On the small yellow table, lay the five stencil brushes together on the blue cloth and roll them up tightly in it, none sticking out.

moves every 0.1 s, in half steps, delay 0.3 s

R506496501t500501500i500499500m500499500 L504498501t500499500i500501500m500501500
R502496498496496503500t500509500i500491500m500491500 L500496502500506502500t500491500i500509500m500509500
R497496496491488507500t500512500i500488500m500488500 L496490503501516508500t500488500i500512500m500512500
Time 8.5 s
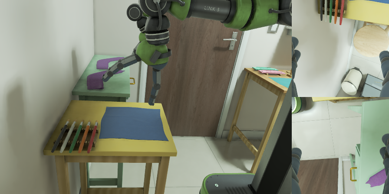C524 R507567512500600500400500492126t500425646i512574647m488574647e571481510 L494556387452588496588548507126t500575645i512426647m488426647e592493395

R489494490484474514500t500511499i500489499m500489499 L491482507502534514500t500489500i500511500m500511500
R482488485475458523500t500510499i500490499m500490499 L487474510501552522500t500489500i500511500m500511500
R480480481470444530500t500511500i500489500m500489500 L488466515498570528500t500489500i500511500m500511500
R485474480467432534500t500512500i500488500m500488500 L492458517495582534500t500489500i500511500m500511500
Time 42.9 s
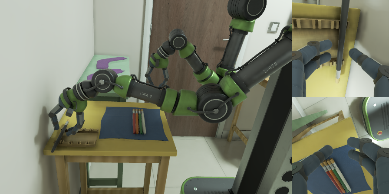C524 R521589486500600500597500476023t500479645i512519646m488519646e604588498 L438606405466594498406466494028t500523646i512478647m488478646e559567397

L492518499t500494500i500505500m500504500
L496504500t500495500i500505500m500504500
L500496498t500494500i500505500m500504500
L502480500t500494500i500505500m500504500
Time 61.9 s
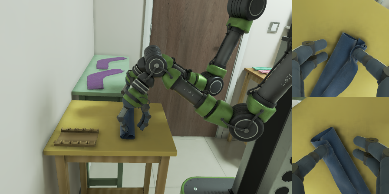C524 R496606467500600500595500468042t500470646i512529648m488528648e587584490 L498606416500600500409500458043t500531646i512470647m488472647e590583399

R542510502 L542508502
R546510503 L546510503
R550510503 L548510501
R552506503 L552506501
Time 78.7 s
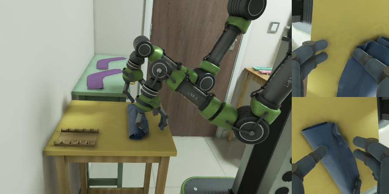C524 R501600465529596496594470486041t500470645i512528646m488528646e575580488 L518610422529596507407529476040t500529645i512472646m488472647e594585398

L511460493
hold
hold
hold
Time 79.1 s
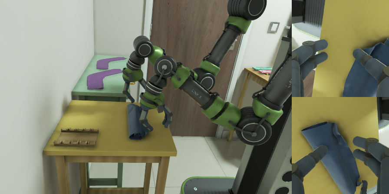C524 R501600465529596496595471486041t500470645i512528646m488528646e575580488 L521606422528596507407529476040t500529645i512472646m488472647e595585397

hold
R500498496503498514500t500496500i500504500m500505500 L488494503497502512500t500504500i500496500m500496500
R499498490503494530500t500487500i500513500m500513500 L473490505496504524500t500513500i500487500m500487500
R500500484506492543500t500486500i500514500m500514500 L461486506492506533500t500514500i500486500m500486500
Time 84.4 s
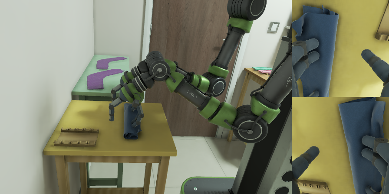C524 R485605458476597501597524497070t500456645i512543646m488543646e589585490 L488605424476597496404476487069t500544645i512457646m488457647e594585399

R502478500 L502478500
R518468500 L518468500
R530464501 L530464501
R528472501 L528472501
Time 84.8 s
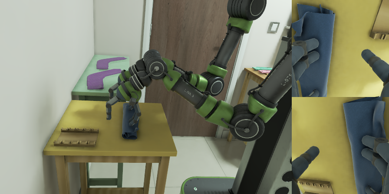C524 R482603457476597501597524497070t500456645i512543646m488543646e587584489 L485603424476597496404476488070t500544645i512457646m488457647e591584400

hold
hold
hold
hold
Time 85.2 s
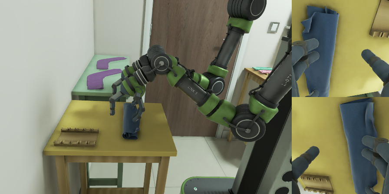C524 R486598458475597500597525497070t500456645i512543646m488543646e588584489 L489598424475597497404475487070t500544645i512457646m488457647e592584400

R512510499501496486500t500501500i500499500m500499500 L512510503501502486500t500499500i500501500m500501500
R522520498501492472500t500510499i500492500m500492500 L520522504503506470500t500490499i500508499m500507499
R528530499500488462500t500503500i500497500m500497500 L526532505504508462500t500496500i500503500m500503500
R526536499500488462500t500509499i500493499m500493499 L524536504504508462500t500491499i500507499m500507499
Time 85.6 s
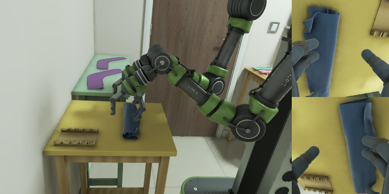C524 R486598457476597501597524498070t500456645i512543646m488543646e588584489 L489598425476597497404476488069t500544645i512457646m488457647e592584400

R520540500501490472500t500499500i500499500m500499500 L518538504503506472500t500501500i500500501m500501500
R514542499 L512540503
R508538499i500502501 L506538501t500503501
R504532500498500498500i500501500m500501500 L504532500
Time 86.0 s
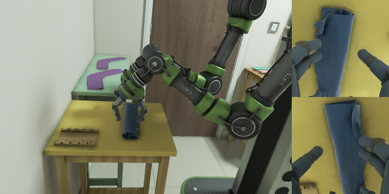C524 R490602457493600500600507503059t500462645i512538646m488538646e584583488 L493603425493600499401493491058t500537645i512462646m488462646e588583401

R502526500 L502526500
R502522500 L502520500
R502514500500500500500 L502514500
hold
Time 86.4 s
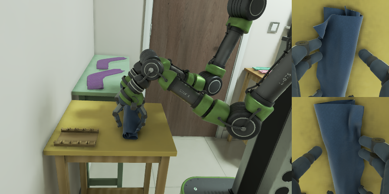C524 R492609457500600500600500505060t500461645i512538647m488538646e584583489 L494610426500600500400500492060t500539646i512462647m488463646e588583400

hold
hold
hold
hold
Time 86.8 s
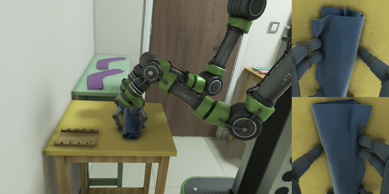C524 R492612457500600500600500505060t500461645i512538646m488538646e585584489 L494612426500600500400500492060t500539646i512462647m488463646e589583400

Rt500501500i500499500m500499500 Lt500499500i500501500
R500498500501500494500t500509500i500495500m500491500 L498498500501500494500t500495500i500509500m500505501
R496496500501500490500t500510500m500490500 L496496500501500488500i500510500
R492494499502500484500t500505500i500495500m500495500 L492494499502500482500t500495500i500505500m500505500
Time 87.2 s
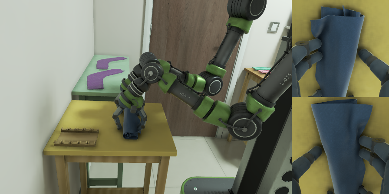C524 R492612457500600500600500505060t500461645i512538646m488538646e585584489 L494612426500600500400500492060t500539646i512462647m488463646e589583400

R490494499500500480500t500503500i500495500m500496500 L490494499502500480500t500495500i500505500m500506500
R490492499500500478500i500495500 L490494499502500480500t500498500i500501500m500501500
R490494499500500480500i500499500m500499500 L490494499502500482500t500496499i500505499m500503499
R492494501501500486500t500505499i500497499m500496499 L494494499501500486500t500493498i500507498m500506498
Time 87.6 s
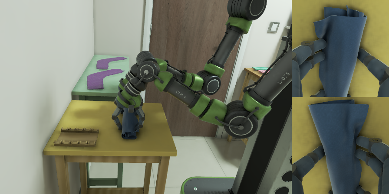C524 R491612457506600501600494505046t500469645i512533646m488531647e582583488 L493612426507600500401507492048t500534646i512469647m488468647e586582401

R494496499501500492500t500508499i500495499m500493499 L496496498t500491498i500509498m500508498
Rt500509498i500494499m500493499 L498496498500500496500
Rm500493499 L500498500t500494499i500506499m500505500
Rt500504499m500495499 Lt500497500i500504500m500503501
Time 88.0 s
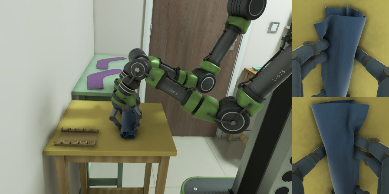C524 R490611457517599501598483505039t500472645i512529646m488528646e575580486 L492611426517599501402517492038t500528645i512474646m488472646e579579402

Rt500501500i500499500 Lt500498500m500501500
Rt500500501i500501501m500497500 Lt500499500i500502500m500501500
Rt500500501m500498500 Lt500499500
Lt500500501
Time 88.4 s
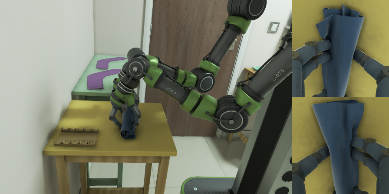C524 R489610457518598501598482505032t500476644i512525645m488526646e574579486 L491610425518598501402518492033t500526644i512476646m488475646e578578402

R502500500 Li500501500m500500501
hold
hold
Li500502500m500501500
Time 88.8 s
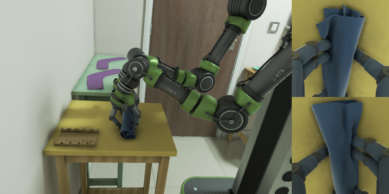C524 R489611457518598501598482505034t500475645i512526646m488526646e574579486 L491611425518598501402518492034t500527645i512476646m488475646e578578402

hold
Rt500501500i500501500
R502500500500500502500t500496501i500505501m500503501 L502502500500500502500t500504500i500497501m500497500
R502500500500500504500t500487501i500513501m500512501 L502502500499500506500t500512500i500487501m500488500
R502500500499500508500t500480500i500518500m500518500 L502502500499500508500t500518500i500480500m500482500
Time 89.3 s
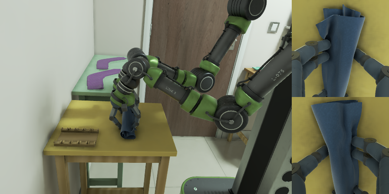C524 R489611457518598501598482505034t500475645i512526646m488526646e574579486 L491611425518598501402518492034t500527646i512476646m488474647e578578402

R504498500499500510500t500483499i500515499m500517499 L504498500499500510500t500516500i500482500m500483500
R504492500501500510500t500489499m500510499 L504494500499500510500t500511500i500488499m500490500
R504484500501500510500i500504500 L504486498499498510500t500507499i500495499
R504464500501502512500m500501500 L504464498499498514500t500502500
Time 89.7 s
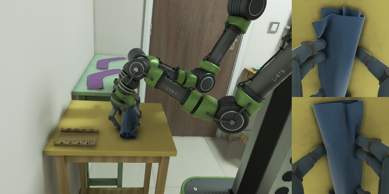C524 R489611457517599501598483505049t500467646i512533647m488533647e575579486 L491611425517599501402517492049t500534646i512469647m488468647e579579402

R508444503498504516500 L508442497498496516500
R513428509500508518500 L515428492498492518500t500499500
R522422520500510520500 L524424482498490520500t500499500
R538428540500514520500 L542428466498488520500
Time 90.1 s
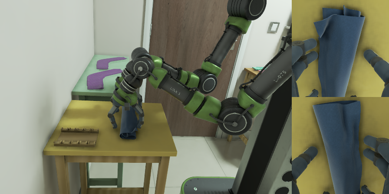C524 R489609457511599501599489505075t500454645i512545647m488545646e577581487 L491610425511599501401511492076t500548645i512454646m488455647e581580402

R556436558502518520500 L560436448496484520500
R569442574502520520500 L576442432496482520500
R578444583502522520500 L582444424496480520500
R580444585502522522500 L587444421494480521500
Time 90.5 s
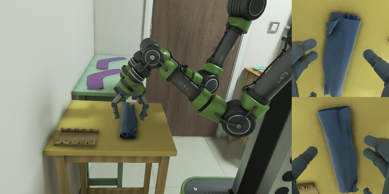C524 R492597460499600500600501500075t500453645i512546647m488545646e581582488 L494597423499600500401499487075t500547645i512454646m488455647e585582401

R578446583504522521500 L584446424494482519500
R558460562503518514500 L562460444495486514500
R534478536 L536478468497492508500
R513492513502504502500
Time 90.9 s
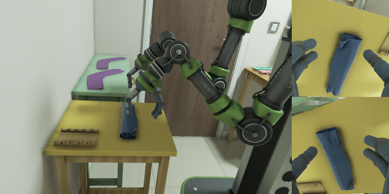C524 R504587473487599501598513488075t500453645i512546647m488545646e593586493 L507587411487599497404487476075t500547645i512454646m488455647e597586396

hold
hold
hold
hold
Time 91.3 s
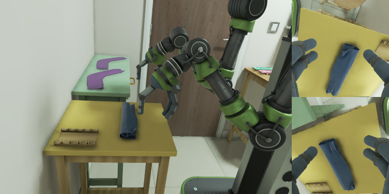C524 R511582481480598504596520480075t500453645i512546647m488545646e600587496 L515583404481598494406480471075t500547645i512454646m488455647e605587394

hold
hold
hold
hold
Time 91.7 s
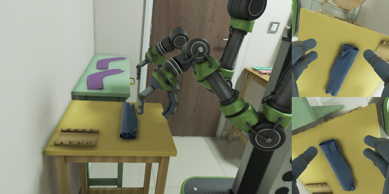C524 R511582481481598504596520481075t500453645i512546647m488545646e600587496 L514583404481598494406480471075t500547645i512454646m488455647e605587394

hold
hold
hold
hold
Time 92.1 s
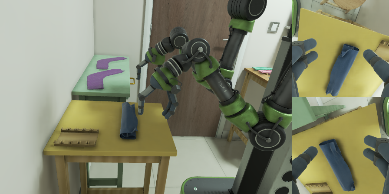C524 R511582481481598504596520481075t500453645i512546647m488545646e600587496 L514583404481598494406480471075t500547645i512454646m488455647e605587394

hold
hold
hold
hold
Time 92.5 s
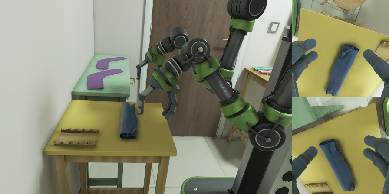C524 R511582481481598504596520481075t500453645i512546647m488545646e600587496 L514583404481598494406480471075t500547645i512454646m488455647e605587394

done
